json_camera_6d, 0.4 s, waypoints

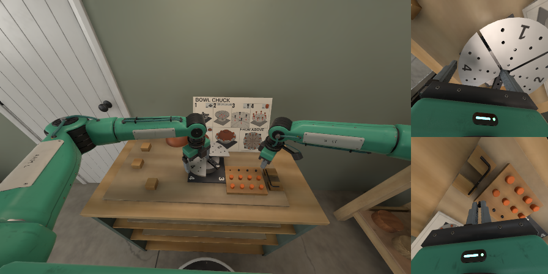R 271 127 634, 0 74 67, -66 50 -56, 8. L -36 117 622, -1 75 66, 73 -45 52, 104. Base. Camera 604, 0 -75 -66
{"right": {"position": [0.271, 0.127, 0.634], "rotation": [0.754, 0.440, -0.487, -0.656, 0.503, -0.562], "gripper": 0.008}, "left": {"position": [-0.036, 0.117, 0.622], "rotation": [-0.684, -0.485, 0.546, 0.730, -0.448, 0.517], "gripper": 0.104}, "base": [0.000, 0.000, 0.000]}

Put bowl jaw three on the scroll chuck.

{"right": {"position": [0.271, 0.127, 0.634], "rotation": [0.755, 0.440, -0.487, -0.656, 0.505, -0.561], "gripper": 0.000}, "left": {"position": [-0.059, 0.082, 0.620], "rotation": [-0.723, -0.459, 0.516, 0.691, -0.472, 0.547], "gripper": 0.104}, "base": [0.000, 0.000, 0.000]}
